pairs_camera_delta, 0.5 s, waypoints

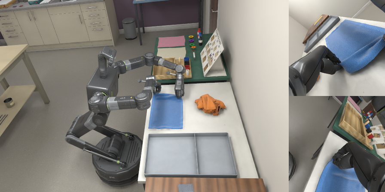R 87 -29 2077, 12 81 57, 26 -59 77, 0, tips 15 39 125, 22 52 126, 5 52 126, -12 47 121, -28 48 109. L 273 2 2015, 10 85 51, 25 -52 82, 0, tips 14 -35 125, 21 -50 126, 4 -49 124, -12 -47 122, -28 -49 109. Base. Camera 1305, -13 -78 -61

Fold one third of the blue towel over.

R: position x=-9 y=-11 z=-49 rotation rx=+3.0 ry=+0.1 rz=-0.7 thumb thumb_x=+5 thumb_y=+36 thumb_z=-19 index index_x=-4 index_y=-23 index_z=-11 middle middle_x=+0 middle_y=-12 middle_z=-6 ring ring_x=+0 ring_y=+1 ring_z=+0 little little_x=+0 little_y=+0 little_z=+0 | L: position x=-6 y=-7 z=-30 rotation rx=+1.9 ry=-1.4 rz=-1.4 thumb thumb_x=+5 thumb_y=-38 thumb_z=-19 index index_x=-3 index_y=+21 index_z=-10 middle middle_x=+1 middle_y=+8 middle_z=-4 ring ring_x=+0 ring_y=+0 ring_z=+0 little little_x=+0 little_y=+0 little_z=+0 | base forward=+0 left=+0 turn_left=+0.0
